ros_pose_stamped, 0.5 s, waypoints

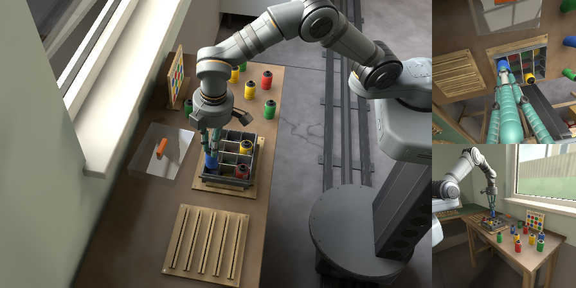R 604 241 145, 1 0 -100, 49 -87 0, 18. Base. Camera 473 953 1046, 11 -63 -77, -98 -18 1
pose: {position: {x: 0.6041, y: 0.2413, z: 0.1445}, orientation: {x: 0.967, y: 0.255, z: 0.005, w: 0.000}}
gripper: {position: 0.0175}
base: {forward: 0.0000, left: 0.0000, turn_left: 0.000}

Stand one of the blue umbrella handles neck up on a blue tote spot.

pose: {position: {x: 0.6040, y: 0.2424, z: 0.1325}, orientation: {x: 0.967, y: 0.255, z: 0.004, w: -0.001}}
gripper: {position: 0.0104}
base: {forward: 0.0000, left: 0.0001, turn_left: 0.000}
